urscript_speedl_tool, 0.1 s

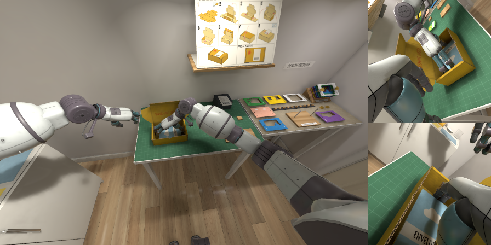R -93 663 490, -1 99 10, -98 0 -17, 119, tips 21 -26 144, 30 144 145, 6 144 145. L -312 513 447, -16 91 39, -91 1 -40, 54, tips 21 -21 153, 30 -95 155, 6 -95 155. Base. Head -9 49. Camera 685, 0 75 66, 100 0 0

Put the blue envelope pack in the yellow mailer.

speedl(in_tool([-0.003, 0.001, -0.020, 0.00, 0.00, 0.00]), a=5) # right
rq_move(0) # right
set_thumb([0.000, 0.000, 0.000]) # right
set_index([0.001, -0.011, 0.002]) # right
set_middle([0.000, 0.000, 0.000]) # right
speedl(in_tool([0.000, 0.000, 0.000, 0.00, 0.00, 0.00]), a=5) # left
rq_move(140) # left
set_thumb([0.000, 0.000, 0.000]) # left
set_index([0.000, 0.000, 0.000]) # left
set_middle([0.000, 0.000, 0.000]) # left
set_base([0.000, 0.000, 0.00])
set_head([0.00, 0.00])
